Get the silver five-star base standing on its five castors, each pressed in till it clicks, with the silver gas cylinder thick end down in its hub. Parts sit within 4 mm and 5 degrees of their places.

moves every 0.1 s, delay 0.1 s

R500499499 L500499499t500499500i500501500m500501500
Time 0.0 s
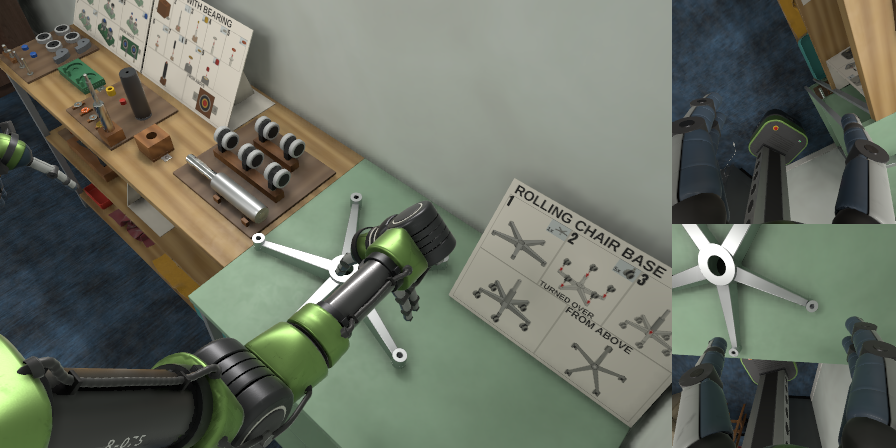C552 R515705373503600504581500442126t500425646i512574647m488574647e469637298 L343706438505600507599494514126t500575645i512426647m488426647e334640347

R500496496501501499500 L501496498502501500500t500491500i500509500m500509500
R501491490503502497500 L503491496504502500500t500488500i500512500m500512500
R503482483506503494500 L508482494508504499500t500489500i500511500m500511500
R506472477509505491500 L513473493512507499500t500489500i500511500m500511500
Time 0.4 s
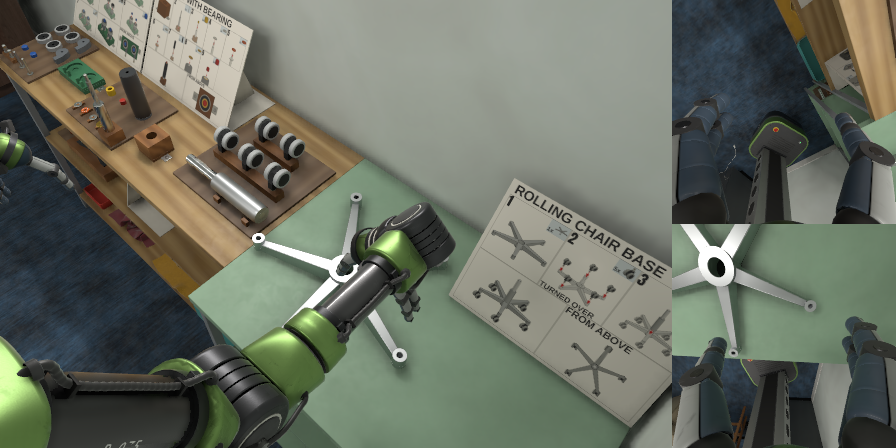C552 R516703371506600507580499440126t500425646i512574647m488574647e466640294 L344703438505599511599493512110t500564646i512437647m488437647e334641344

R508463473512507489500 L518466493516509499500t500489500i500511500m500511500
R508458470513508487500 L521461494518510499500t500496500i500503500m500503500
R508455470514508486500 L523459495519510498500t500486501i500510501m500510501
R508454470514509485500 L523458496519510498500t500499500i500500499m500500499
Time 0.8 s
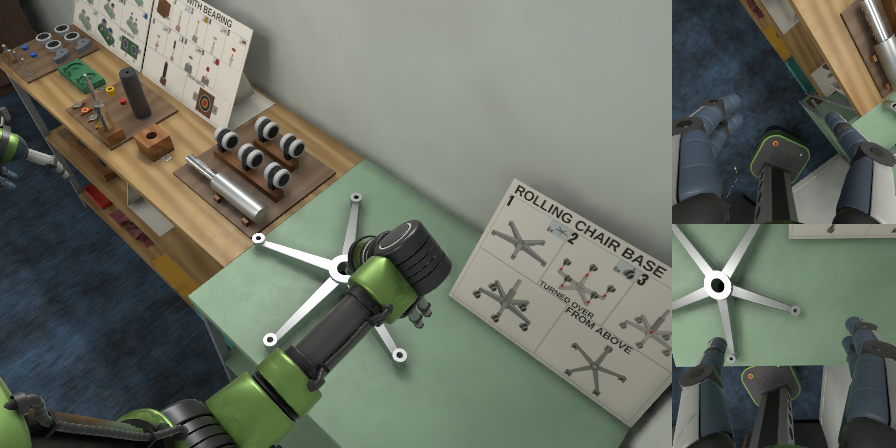C552 R519689361522595520574497433126t500425646i512574647m488574647e455645281 L351690436509595531600491498093t500555646i512445647m488445647e336644333

R507453470514509485500 L523458495520510498500t500489500i500509500m500509500
R507453469513509485500 L523458495520510499500t500502499i500500499m500500499
R506452468513509485500 L523457494520510499500t500492499i500506500m500506500
R506452468513509485500 L523456494520510499500t500504500i500498500m500498500
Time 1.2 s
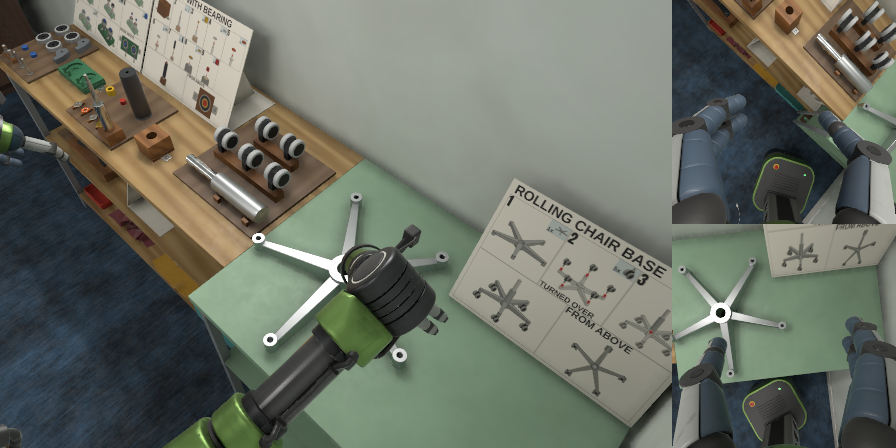C552 R522672351542585532566496425126t500425646i512574647m488574647e444647270 L360675435516584551598491484081t500549646i512451647m488451647e338646325

R506451468514509485500 L523456493520511499500t500504500
R505450468514510485500 L523456493520511499500
R504451469513510486500 L522457493519510499500
R504454471512509486500 L521459493518509498500
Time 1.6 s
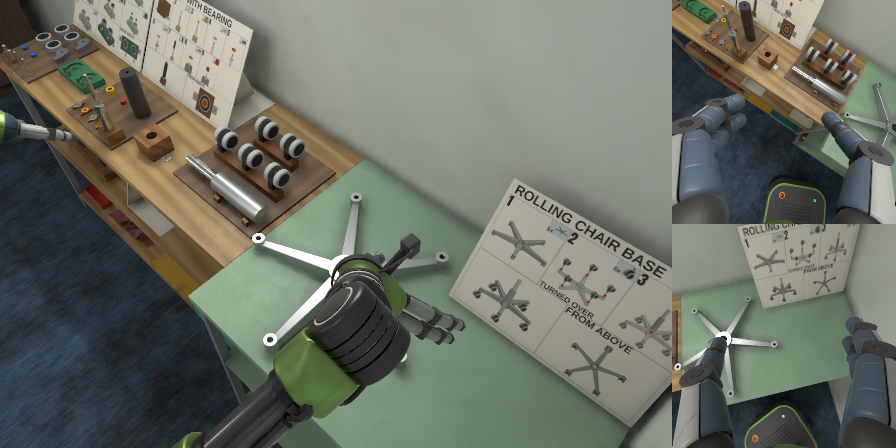C552 R524654340560570539556498417126t500425646i512574647m488574647e432647263 L368659433525570567595496470086t500552646i512449647m488449647e338647319

R503461475510508488500 L517466494515508498500
R502471481507506491500 L513474495512506499500
R501482488504504494500 L508484497507504500500
R501491494 L504492498504502500500
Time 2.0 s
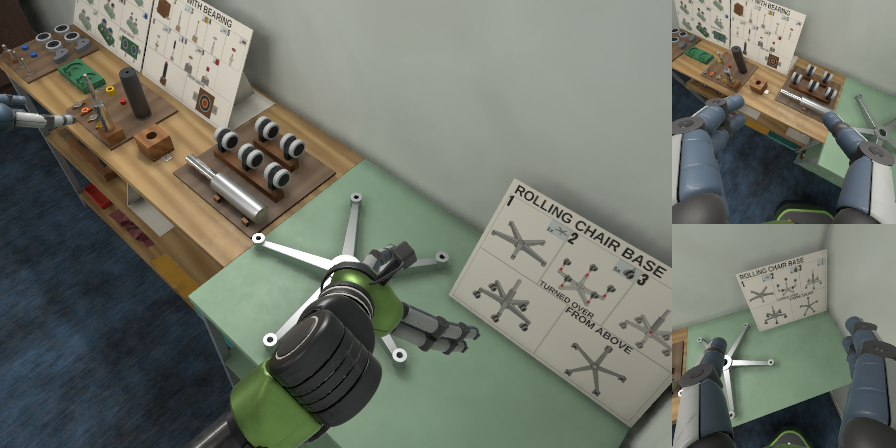C552 R525642333571558540549500413126t500425646i512574647m488574647e425646260 L373649432531558575592500462086t500553646i512449647m488449647e338647316

hold
L500499499
hold
hold
hold
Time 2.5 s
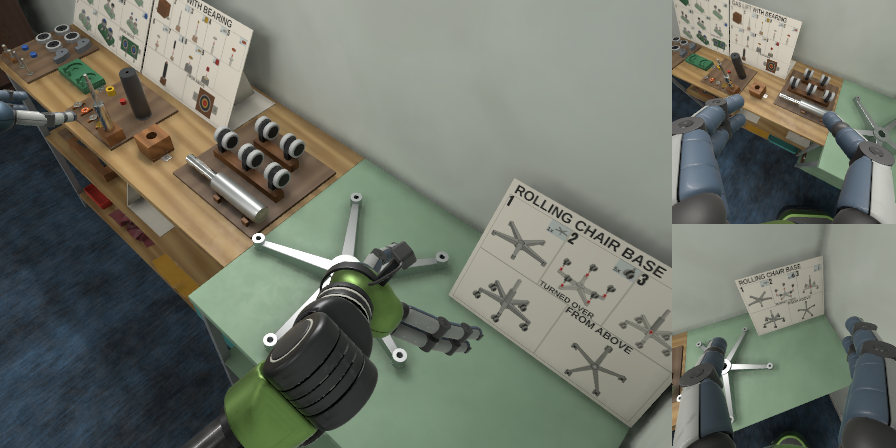C552 R525642332572557540549499413126t500425646i512574647m488574647e424646259 L374648432532557576592500461086t500553646i512449647m488449647e338647316

hold
R499499498 L499499498
hold
L499499498
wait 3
B504501495
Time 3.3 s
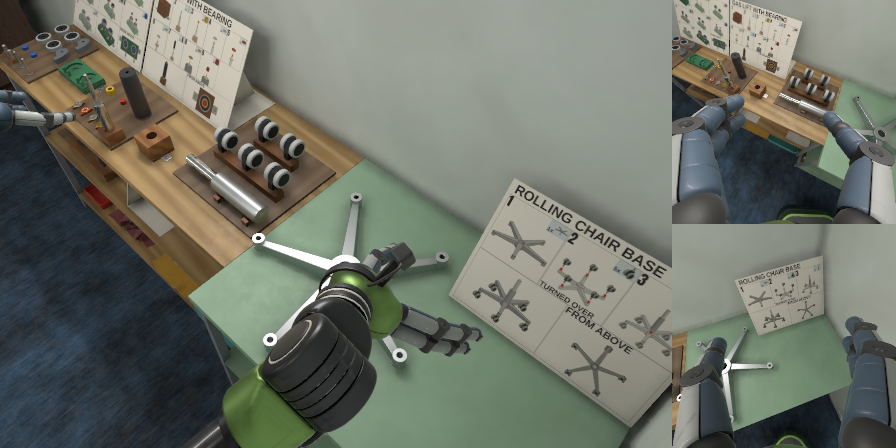C552 R525641332572557540549499413126t500425646i512574647m488574647e424646259 L374648431532557576592500461086t500553646i512449647m488449647e338647316

B513504484
B525508468
R501501504500500500500 B537511454
B546513443
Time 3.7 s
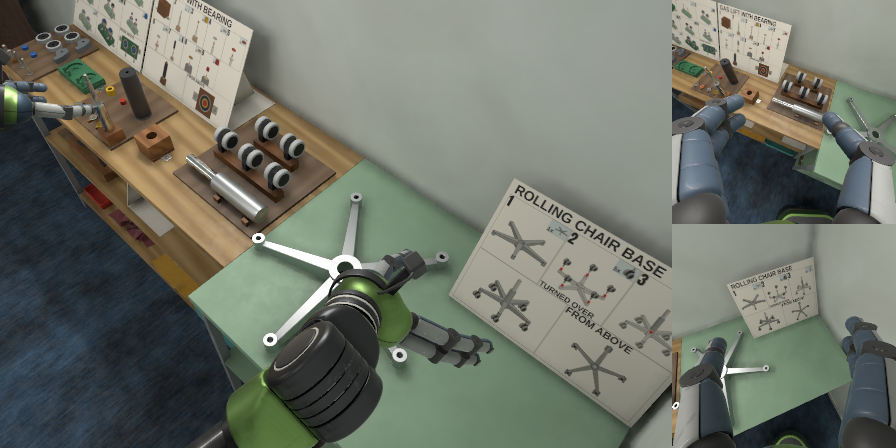C552 R531641328575557534541500409126t500425646i512574647m488574647e424646266 L388647440538557573588500453087t500553646i512449647m488449647e344647329

L502503507499500500500 B552514437
R501501503 B554514434
L501499498 B551513436
B545511443
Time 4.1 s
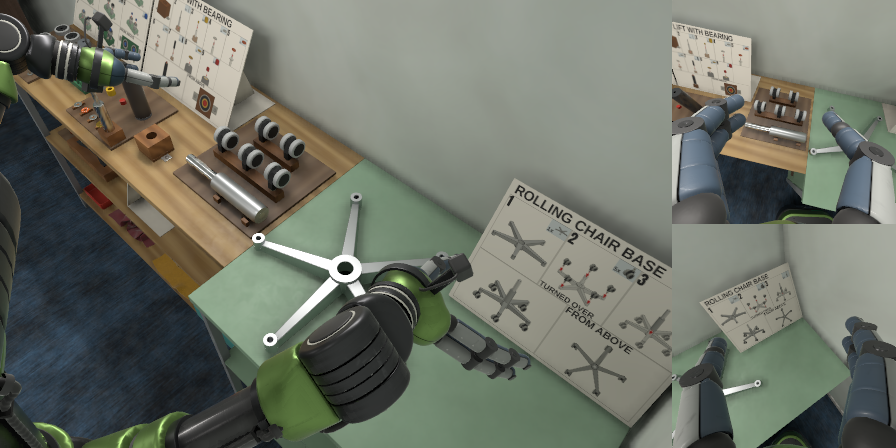C552 R544641324580557518523499403126t500425646i512574647m488574647e426646281 L425648461551558564578500437087t500553646i512449647m488449647e360647359

L499497493 B536510454
B525507468
B512504484
hold
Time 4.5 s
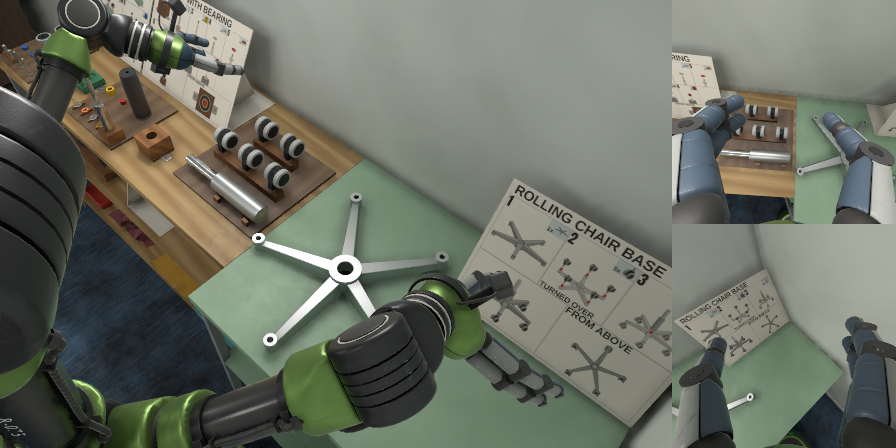C552 R550642318581557510513499401126t500425646i512574647m488574647e428645288 L447648467557558558571500430087t500553646i512449647m488449647e370647371

hold
hold
hold
hold
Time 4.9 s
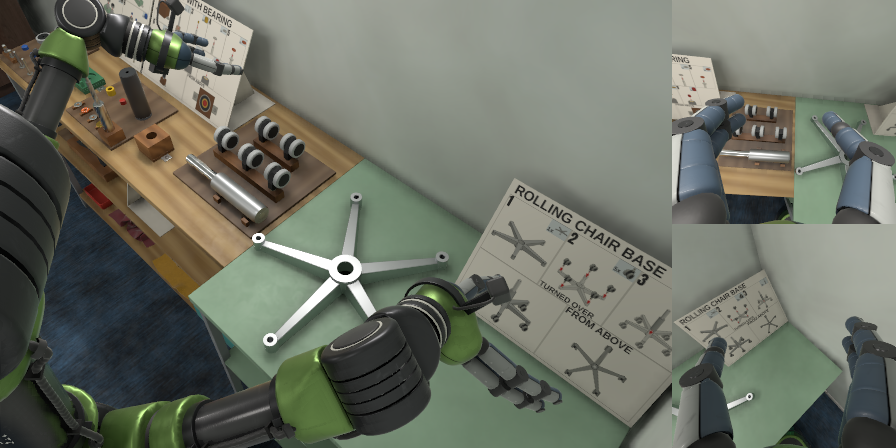C552 R549641317581557511513500401126t500425646i512574647m488574647e429646288 L445647465558557558571500430087t500553646i512449647m488449647e370647372

hold
hold
hold
hold
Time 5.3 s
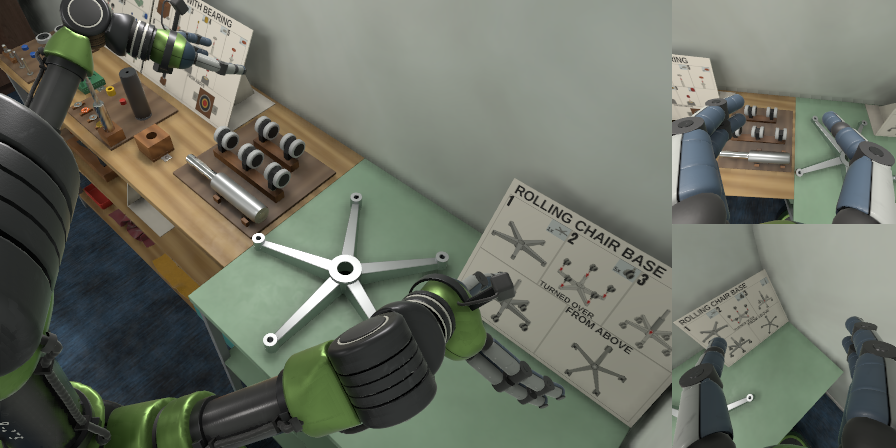C552 R550641318581557510513500401126t500425646i512574647m488574647e429646288 L446648466557557558571500430087t500553646i512449647m488449647e370647372

hold
hold
hold
R500501500 L500501500
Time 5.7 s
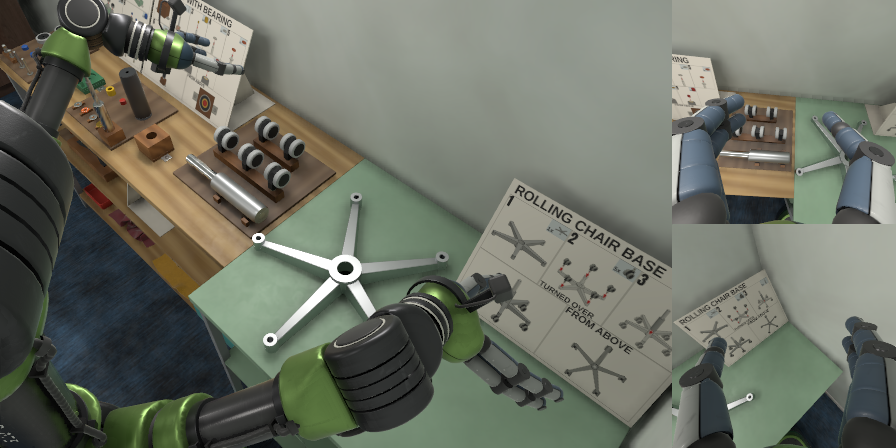C552 R550641318581557510513500401126t500425646i512574647m488574647e429646288 L446648466558557558571500430087t500553646i512449647m488449647e370647372

R499504499e500504500 L499504499e500504500
R499508499e500509500 L499508499e500509500
R498513498e500514500 L499512498e500514500
R499517499e501519500 L499516499e500518501
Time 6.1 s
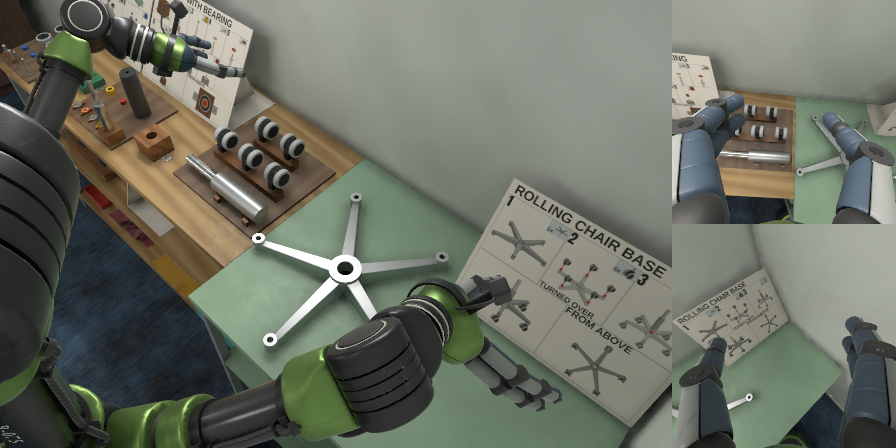C552 R550644318581557510513500401126t500425646i512574647m488574647e429648288 L446650466558557558571500430087t500553646i512449647m488449647e370650372

R499521499e501522500 L499521499e500522501
R500525499e500525500 L499526500e500525500
R500529499e498525500 L500529499e499526499
R499530499e497525500 L499530499e499526498
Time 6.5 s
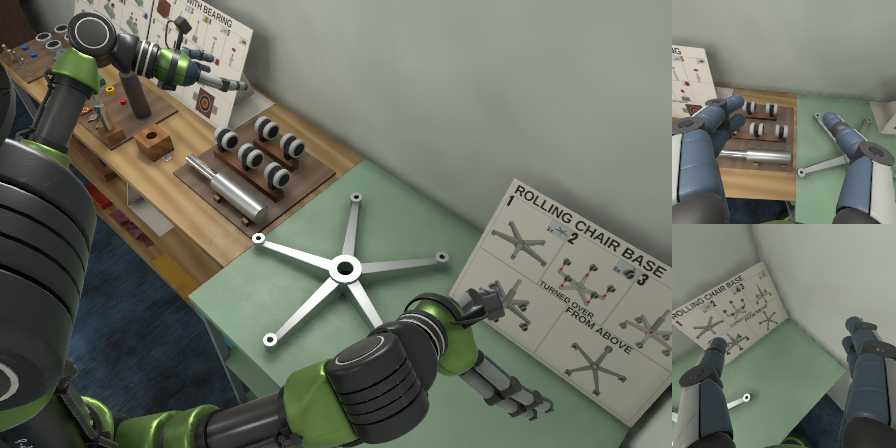C552 R550653318581557510513500401126t500425646i512574647m488574647e428656288 L446659466557557558571500430087t500553646i512449647m488449647e370658371

R499529499e498525500 L499529498e499525498
R499526499e499525500 L499526499e500525500
R499523499e501525500 L499523499e500525501
R499523499e501525500 L499523499e500525501
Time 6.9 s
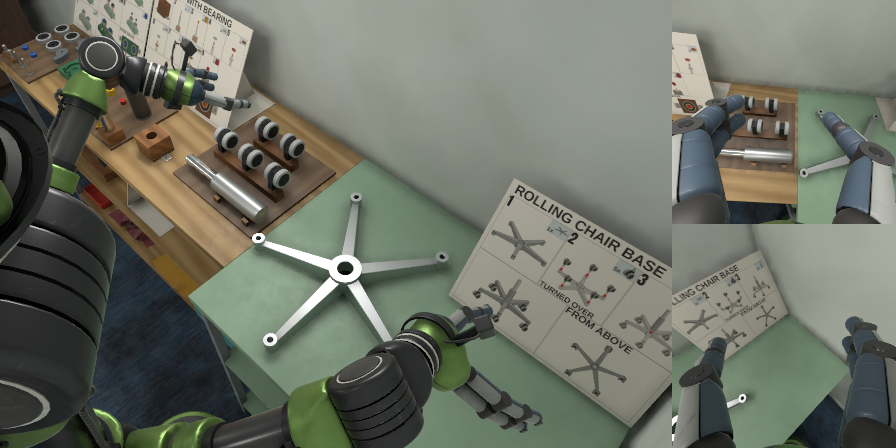C552 R550663318581557510513500401126t500425646i512574647m488574647e428665288 L446669466558557558571500430087t500553646i512449647m488449647e370667371

R499524499e500525500 L499524499e500525500
R499524499e500525500 L499524499e500525501
R499525499e500525500 L499524499e500525501
R499524499e501525500 L499523499e500525501
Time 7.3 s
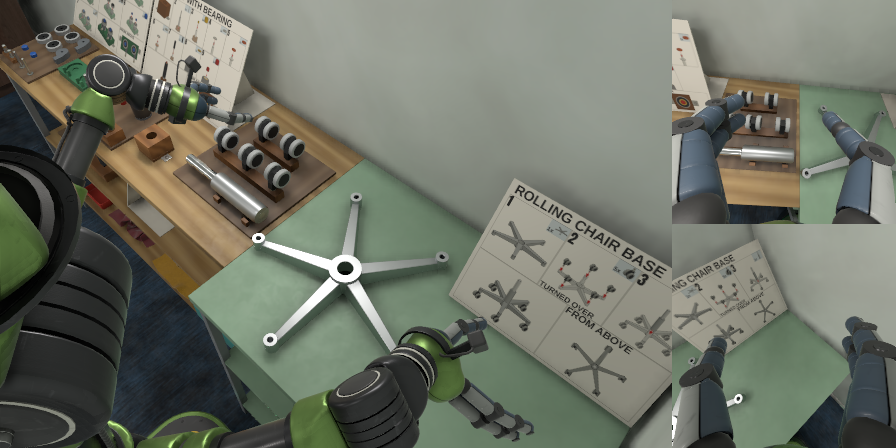C552 R550672318581557510513500401126t500425646i512574647m488574647e428674288 L446678466558557558571500430087t500553646i512449647m488449647e370676371

R499525500e500525500 L500525500e500525500
R500525500e500525500 L500525500e500525501
R500524499e501525500 L500524499e500525500
R500523499e501525500 L499523499e500525500
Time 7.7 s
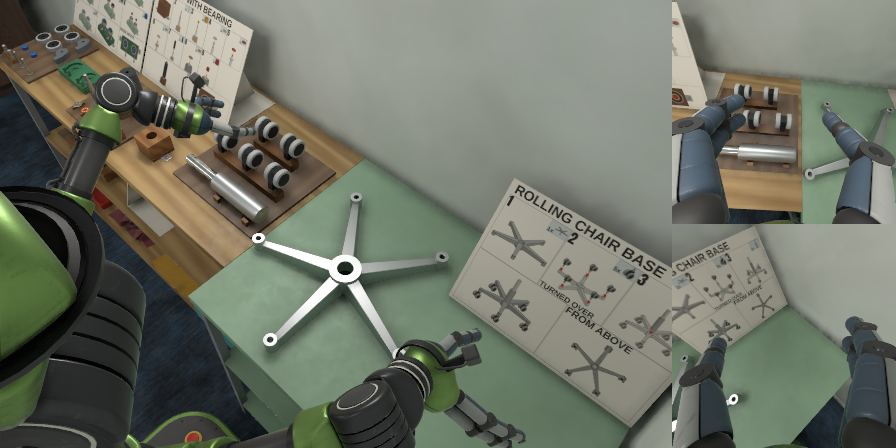C552 R550681318581557510513500401126t500425646i512574647m488574647e428683288 L446687466558557558571500430087t500553646i512449647m488449647e370685371

R499523499e501525500 L499523499e500525500
R499525499e500525500 L499525499e500525500
R499525499e500525500 L499524499e500525500
R499525499e500525500 L499525499e500525500
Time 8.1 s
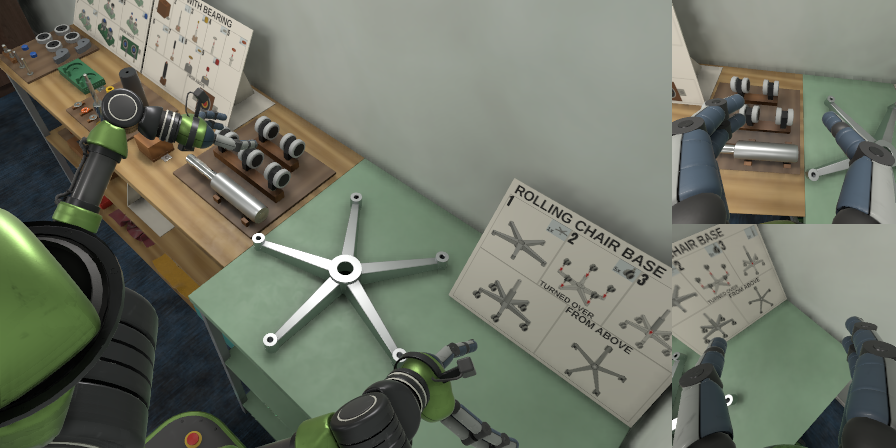C552 R550690318581557510513500401126t500425646i512574647m488574647e428692288 L446696466558557558571500430087t500553646i512449647m488449647e370694371

R499524499e501525500 L499524499e500525501
R499524499e500525500 L500525499e500525501
R499525499e500525500 L500524499e500525500
R500525500e500525500 L500524500e500525500
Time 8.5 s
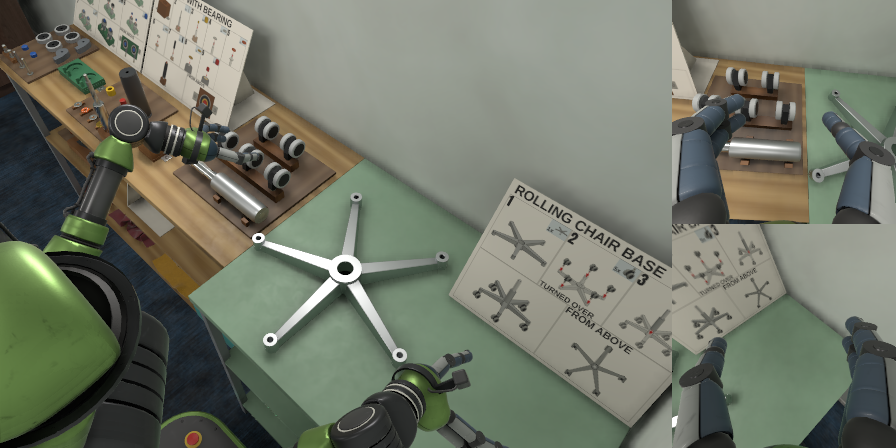C552 R550699318581557510513500401126t500425646i512574647m488574647e428701288 L446705466558557558571500430087t500553646i512449647m488449647e370703371

R500525500e500525500 L499524500e500525500
R500523499e501525500 L499524500e500525501
R499524499e500525500 L499524499e500525500
R499524499e500525500 L499524499e500525500
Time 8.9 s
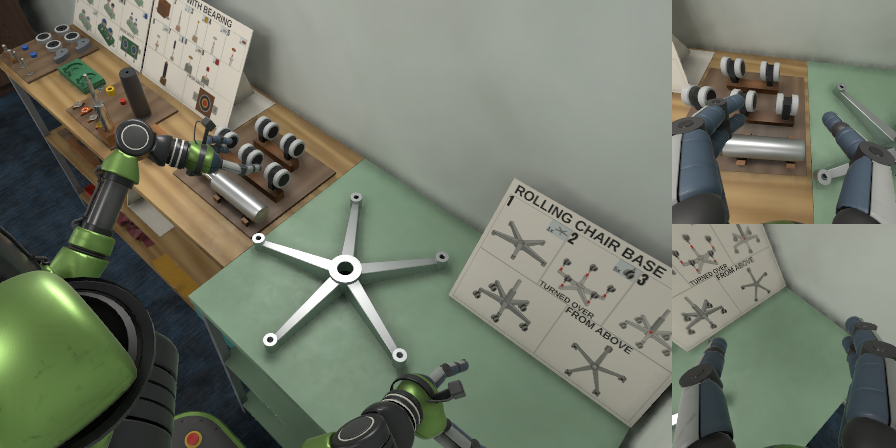C552 R550707318581557510513500401126t500425646i512574647m488574647e428710288 L446714466558557558571500430087t500553646i512449647m488449647e370712371

R499524499e500525500 L499524499e500525500
R499523499e501525500 L500523499e500525501
R499524499e501525500 L500524499e500525501
R500523500e501526500 L500522499e500525501
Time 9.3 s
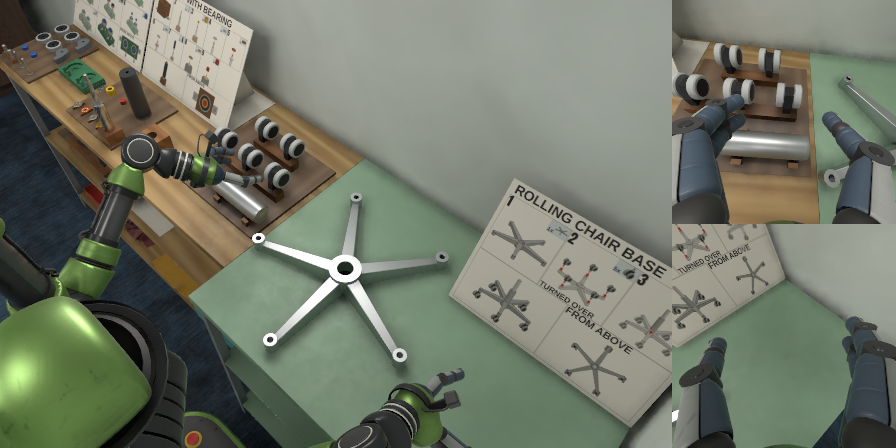C552 R550716318581557510513500401126t500425646i512574647m488574647e428719288 L446723466558557558571500430087t500553646i512449647m488449647e370721371

R500520500e503526500 L499520499e501525502
R500515499e503523500 L499515500e501522502
R499511499e502516500 L499511500e501515502
Re501508500 Le500508501
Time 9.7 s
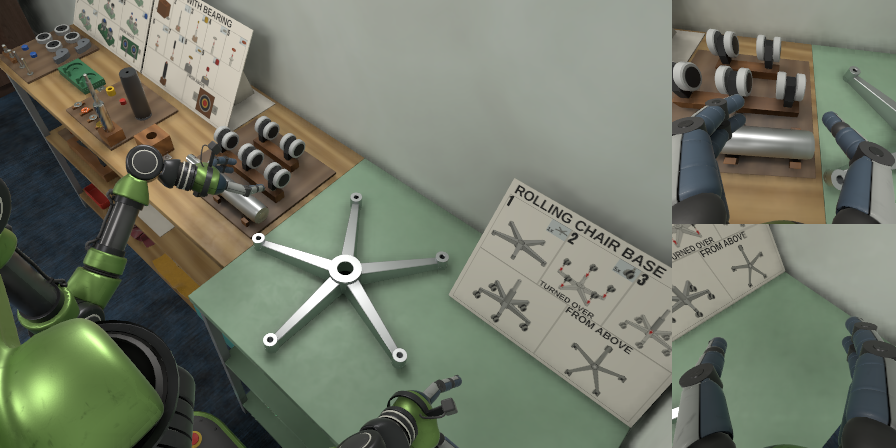C552 R550722318581557510513500401126t500425646i512574647m488574647e429727288 L446729466558557558571500430087t500553646i512449647m488449647e370728372

hold
hold
L500501500
L505504503t500496500i500504500m500504500
L511508507
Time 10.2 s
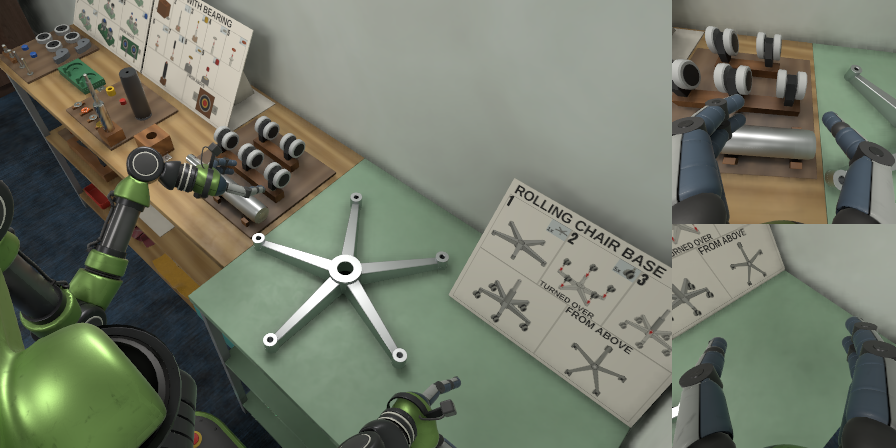C552 R550723318581557510513500401126t500425646i512574647m488574647e429727288 L446730466558557558571500430086t500553646i512449647m488449647e370729372

L520514514499501501500i500504500m500504500
L527519519t500496500i500505500m500505500
L530521522499501501500t500496500i500505500m500505500
L528521521499501501500t500496500i500505500m500505500
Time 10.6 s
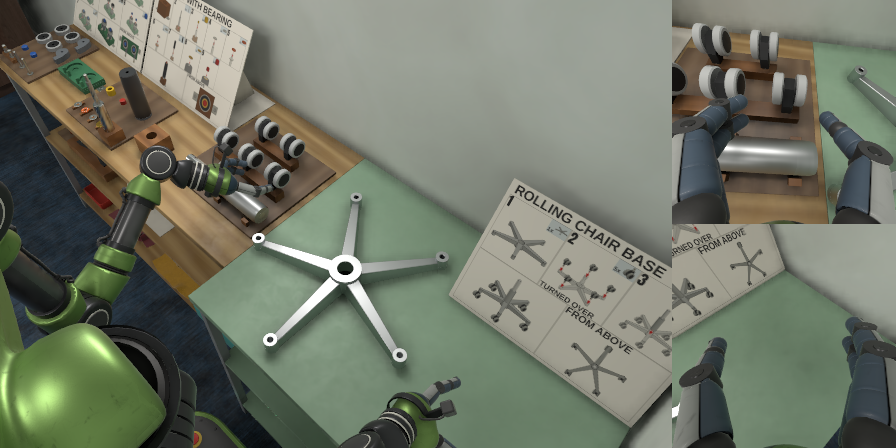C552 R550723318581557510513500401126t500425646i512574647m488574647e429727288 L454735471557558557571500429077t500548646i512454647m488454647e374728379

L521518518t500496500i500505500m500505500
L514514514t500496500i500505500m500505500
L508508507t500496500i500505500m500505500
Lt500495500i500505500m500505500
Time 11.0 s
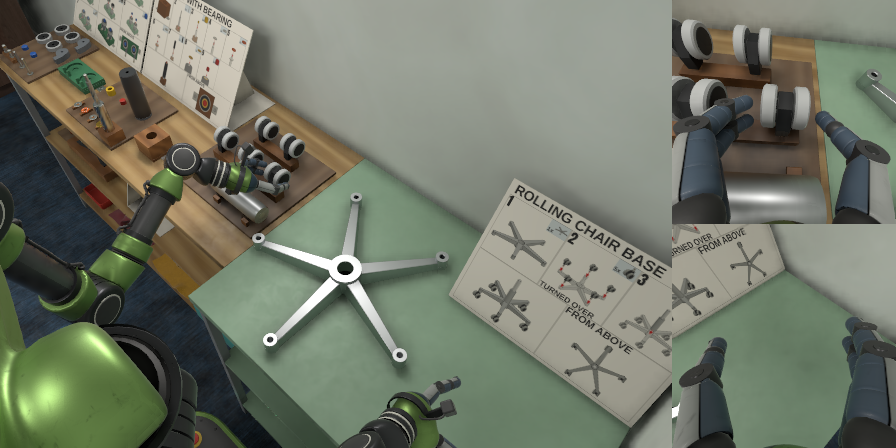C552 R550723318581557510513500401126t500425646i512574647m488574647e429727288 L461741478557559556570500429067t500543646i512460647m488460647e377727385

Lt500495500i500505500m500505500
Lt500495500i500505500m500505500
L499500500t500495500i500505500m500505500
Lt500495500i500505500m500505500
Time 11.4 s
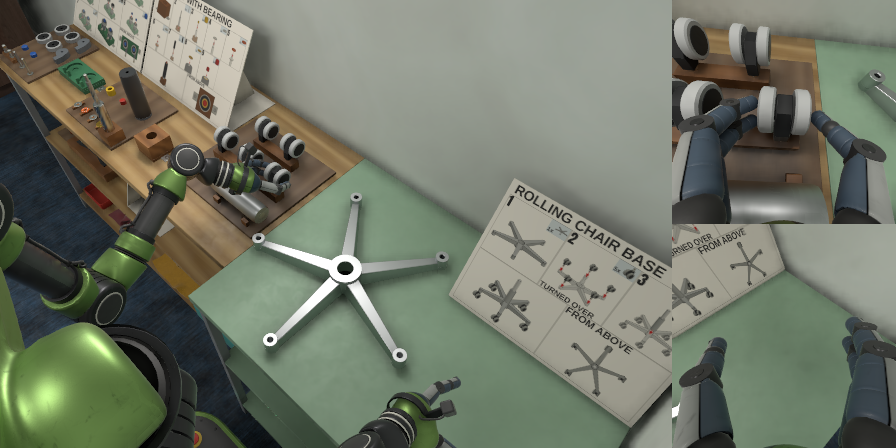C552 R550723318581557510513500401126t500425646i512574647m488574647e429727288 L462742478557559557570500429056t500538646i512465647m488465647e378727385

Lt500495500i500505500m500505500
Lt500495500i500505500m500505500
Lt500494500i500505500m500506500
L500495499t500495499i500504499m500504499
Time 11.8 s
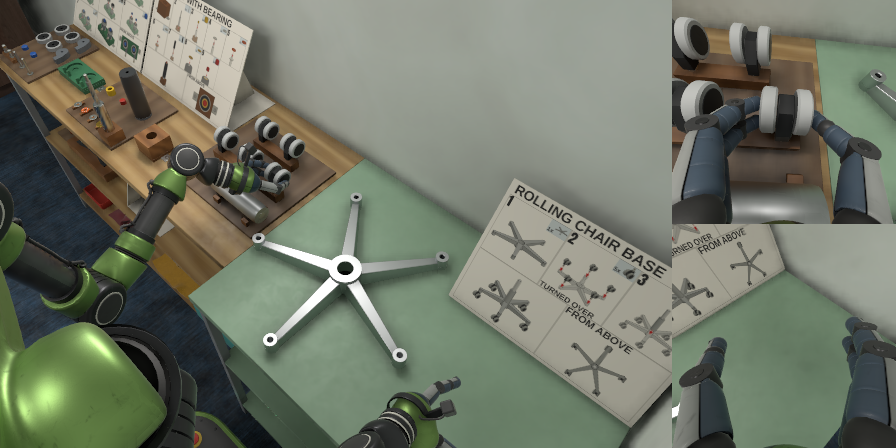C552 R550723318581557510513500401126t500425646i512574647m488574647e429727288 L462742478557559556570500429047t500533646i512470647m488469647e378727385

L500488499t500484495i500512497m500512497
L500476498t500474491i500520494m500520494
L499464497t500471489i500522493m500522493
L500463486500501500500i500524493m500524493
